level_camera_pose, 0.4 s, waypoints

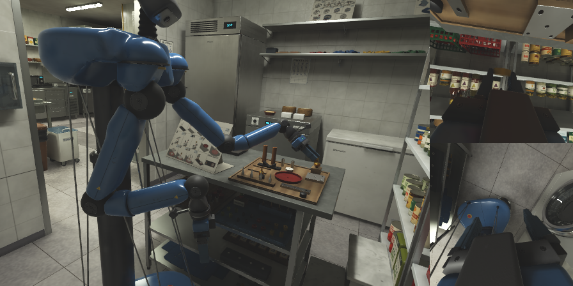R -6 555 699, 15 99 0, 5 -1 -100, 94. L 520 363 1168, 68 59 -44, 56 -3 83, 35. Base. Camera 1383, 1 26 96, 100 -5 0
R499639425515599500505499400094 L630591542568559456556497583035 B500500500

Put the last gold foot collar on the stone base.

L626554558568560458559490580000
